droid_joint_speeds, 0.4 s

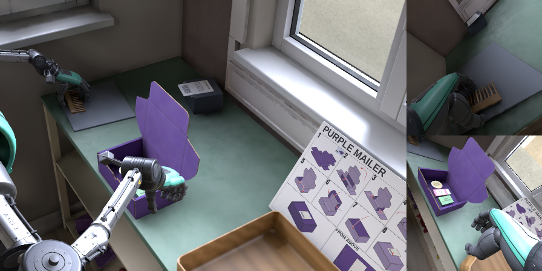R joints 19 77 -29 125 63 -49 14, 426 -249 191, 0 -1 -100, 87 50 -1, 40, tips 15 19 124, 21 74 125, 4 74 125, -13 75 122, -28 77 109. L joints 15 61 -27 73 73 -31 -15, 495 489 22, 3 3 -100, -99 10 -3, 68, tips 15 -5 124, 21 -88 125, 4 -88 125, -12 -89 122, -27 -90 109. Torso joints 291. Base. Camera -32 -1057 1141, 45 64 -62, 83 -55 5

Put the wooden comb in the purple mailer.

[0.01, -0.01, 0.00, 0.00, 0.00, -0.01, 0.00, 0.58, 0.000, 0.000, 0.000, 0.000, 0.000, 0.000, 0.000, 0.000, 0.000, 0.000, 0.000, 0.000, 0.000, 0.000, 0.000, 0.01, -0.01, 0.00, -0.02, 0.00, 0.00, -0.01, 0.39, 0.001, -0.012, 0.001, 0.000, 0.013, 0.000, 0.000, 0.012, 0.000, 0.000, 0.010, 0.000, 0.001, 0.010, 0.001, 0.000, 0.000, 0.000, 0.000]
